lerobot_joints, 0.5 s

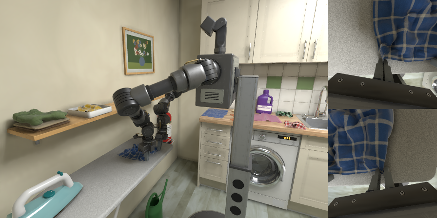R joints 68 -13 -115 76 -61 -24 -8, 407 87 904, 13 8 -99, 11 -99 -7, 12. L joints 69 41 -116 109 -46 -31 -42, 405 252 905, 12 -10 -99, -20 -98 7, 2. Torso joints 947. Base. Camera -136 1072 1451, 44 -87 -23, -89 -45 -1
{"right_j1.pos": 67.7, "right_j2.pos": -12.7, "right_j3.pos": -114.6, "right_j4.pos": 76.3, "right_j5.pos": -61.0, "right_j6.pos": -23.8, "right_j7.pos": -7.8, "right_grip.pos": 11, "left_j1.pos": 68.7, "left_j2.pos": 40.5, "left_j3.pos": -116.1, "left_j4.pos": 109.0, "left_j5.pos": -46.4, "left_j6.pos": -31.2, "left_j7.pos": -42.4, "left_grip.pos": 2, "t1.pos": 946.8, "forward.pos": 0.0, "left.pos": 0.0, "turn_left.pos": 0.0}

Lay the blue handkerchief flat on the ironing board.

{"right_j1.pos": 67.9, "right_j2.pos": -11.3, "right_j3.pos": -114.8, "right_j4.pos": 78.3, "right_j5.pos": -60.9, "right_j6.pos": -24.7, "right_j7.pos": -7.5, "right_grip.pos": 25, "left_j1.pos": 68.7, "left_j2.pos": 40.5, "left_j3.pos": -116.1, "left_j4.pos": 109.0, "left_j5.pos": -46.4, "left_j6.pos": -31.2, "left_j7.pos": -42.4, "left_grip.pos": 0, "t1.pos": 946.8, "forward.pos": -0.1, "left.pos": 0.0, "turn_left.pos": 0.0}
